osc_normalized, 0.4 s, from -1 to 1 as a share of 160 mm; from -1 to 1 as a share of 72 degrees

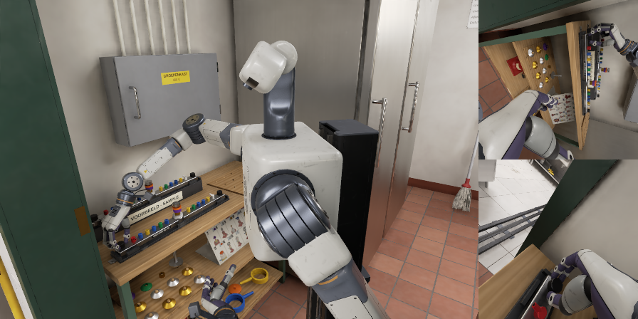R 570 -244 52, 0 -1 -100, 57 82 -1, 22, tips 16 27 125, 24 64 126, 7 65 125, -10 43 56, -22 42 51. L 215 -46 53, -29 -92 26, -64 38 66, 96, tips 15 12 123, 21 -106 124, 4 -106 125, -13 -107 122, -28 -104 102. Base. Camera 176 641 662, -5 -94 -34, -100 7 -4

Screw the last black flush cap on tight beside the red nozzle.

[0.002, -0.005, -0.003, -0.004, 0.006, 0.520, 0.44, 0.003, -0.013, 0.000, 0.001, 0.008, 0.001, -0.004, -0.002, 0.000, 0.000, 0.000, 0.000, 0.000, 0.000, 0.000, 0.000, 0.000, 0.000, 0.000, 0.000, 0.000, -1.00, 0.000, 0.000, 0.000, 0.000, 0.000, 0.000, 0.000, 0.000, 0.000, 0.000, 0.000, 0.000, 0.000, 0.000, 0.000, 0.000, 0.000, 0.000]
